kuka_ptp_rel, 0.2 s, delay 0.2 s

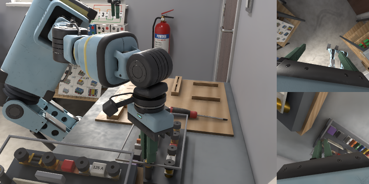R joints 87 97 -60 37 -84 90 107, 205 -867 887, 1 -1 -100, -23 97 -1, 9. L joints 12 119 37 112 121 -92 37, 419 369 1046, 0 0 -100, 0 -100 0, 110. Torso joints 336. Base. Camera 31 -1338 1255, 28 88 -39, 95 -30 0

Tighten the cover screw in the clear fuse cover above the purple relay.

R: PTP_REL {A1 5.15, A2 -0.40, A3 -1.98, A4 -0.06, A5 -2.96, A6 1.22, A7 22.65}
R: GRIP(0.2)
L: PTP_REL {A1 0.28, A2 0.06, A3 0.14, A4 -0.19, A5 0.19, A6 -0.29, A7 -0.07}
SET_torso({t1 -2.4})
